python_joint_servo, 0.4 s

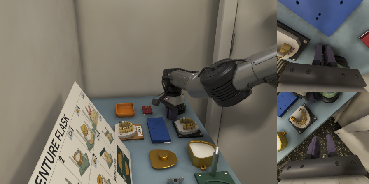R joints -1 8 -44 126 -19 -94 40, 362 -46 113, 57 0 -82, 0 -100 0, 22. L joints 53 2 -77 54 53 -78 110, 558 -15 13, 0 2 -100, 84 -54 -1, 9. Torso joints 387. Base. Camera 292 839 501, 41 -82 -39, -90 -44 -1
right.servo_j([-0.012, 0.135, -0.771, 2.193, -0.337, -1.638, 0.694])
right.gripper.move(0.022)
left.servo_j([0.928, 0.028, -1.341, 0.939, 0.920, -1.359, 1.915])
left.gripper.move(0.009)
torso.move(0.387)
base.move(0.000, 0.000, 0.000)

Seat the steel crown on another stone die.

right.servo_j([-0.012, 0.134, -0.771, 2.192, -0.338, -1.638, 0.694])
left.servo_j([0.949, 0.068, -1.325, 1.045, 0.928, -1.427, 1.938])
left.gripper.move(0.006)
